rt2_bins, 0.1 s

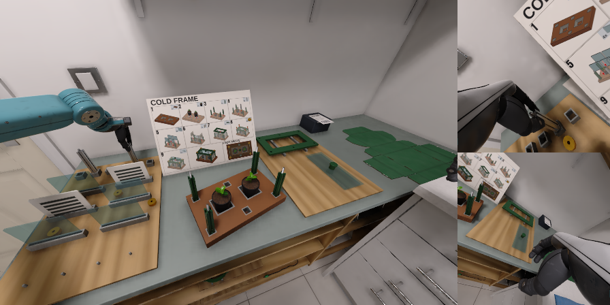R 425 -427 1051, 0 0 -100, 100 6 0, 46, tips 15 16 124, 24 77 125, 6 77 125. L 637 437 939, 3 1 -100, -92 -39 -3, 4, tips 15 -32 124, 17 -58 125, 6 -44 72. Base. Head 6 37. Camera 199 9 1271, 79 8 -61, 10 -99 0

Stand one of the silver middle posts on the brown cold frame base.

0 128 128 128 128 128 128 133 128 128 128 128 128 128 128 128 128 128 128 128 128 128 128 255 128 128 128 128 129 128 128 128 127 128 128 128 128 128
